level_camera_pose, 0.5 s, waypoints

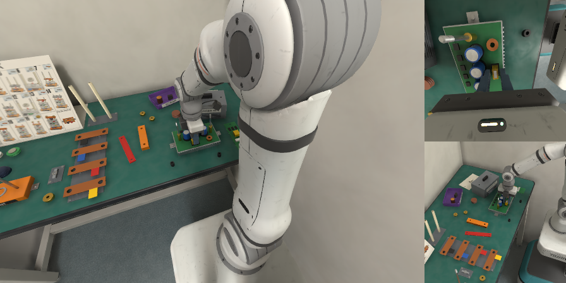R -68 501 435, -1 100 1, 34 1 -94, 22. Camera 555, 0 77 64, 100 0 0
R483625359499600501534501406022

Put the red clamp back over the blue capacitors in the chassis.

R480607359500600501529501404038
